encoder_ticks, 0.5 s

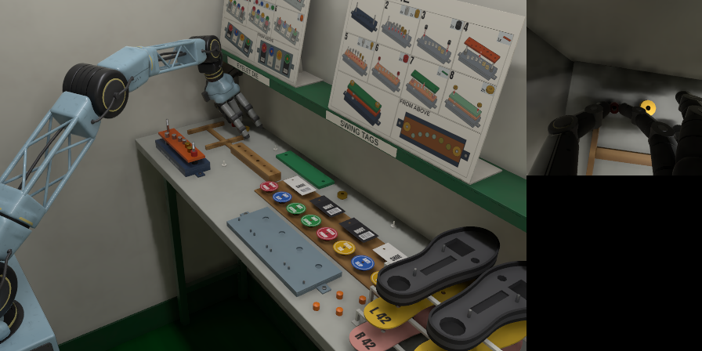R joints -26 53 2 46 -11 63 118, 947 402 25, 35 1 -94, 4 -100 0, 13, tips 0 -19 176, 30 107 170, 0 17 178, -30 114 165. Torso joints 258. Base. Camera 69 -1015 783, 50 70 -51, 81 -58 -1
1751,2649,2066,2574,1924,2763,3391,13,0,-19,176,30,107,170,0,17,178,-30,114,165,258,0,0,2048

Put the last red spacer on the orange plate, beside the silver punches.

1750,2649,2067,2567,1926,2768,3392,0,0,-13,174,30,95,175,0,8,175,-30,106,170,258,0,0,2048
